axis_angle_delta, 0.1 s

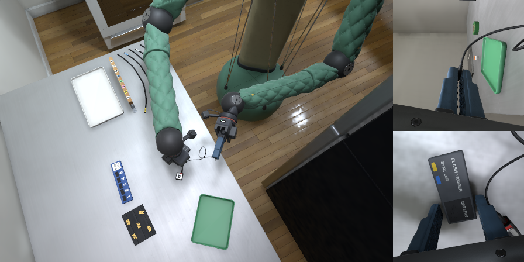R 904 -326 18, -3 2 -100, 44 90 0, 44. L 887 -179 112, 99 -12 -4, -2 21 -98, 5. Camera 1159 -193 1002, -36 -8 -93, -21 98 0

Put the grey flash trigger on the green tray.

right position: 0.0 0.1 -0.4; rotation: -0.48 -0.85 0.20 0.1
left position: 0.0 0.0 0.0; gripper: 0.0
